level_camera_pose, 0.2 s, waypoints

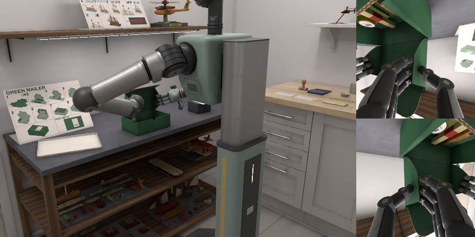R -118 463 1809, -88 31 35, -33 12 -94, 0, tips 0 -12 145, 23 12 149, 0 5 147, -23 0 144. L -268 463 1671, -26 31 91, -97 -12 -23, 0, tips 0 13 145, 23 -10 149, 0 -4 147, -23 -2 144. Base. Camera 1423, 0 31 95, 100 1 0
R471616702412531535467512406000t500500500i500500500m500500500r500500500 L433616668474531591403488477000t500500500i500500500m500500500r500500500 B500500500

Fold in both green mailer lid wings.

R473621699408510538465525409000t500513495i500486494m500494497 L436621665472510595406476475000t500486494i500516493m500508496r500500501
